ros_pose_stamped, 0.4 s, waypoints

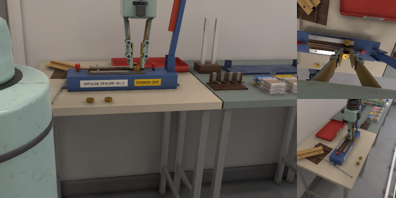R 639 -401 101, -1 0 -100, 0 -100 0, 29. Base. Camera -530 -194 408, 91 -20 -36, -20 -98 4
pose: {position: {x: 0.6393, y: -0.4012, z: 0.1012}, orientation: {x: -1.000, y: -0.001, z: 0.006, w: 0.002}}
gripper: {position: 0.0285}
base: {forward: 0.0000, left: 0.0000, turn_left: 0.000}

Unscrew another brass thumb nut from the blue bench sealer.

pose: {position: {x: 0.6083, y: -0.3942, z: 0.1013}, orientation: {x: -1.000, y: -0.002, z: 0.002, w: 0.001}}
gripper: {position: 0.0265}
base: {forward: 0.0004, left: -0.0001, turn_left: -0.001}
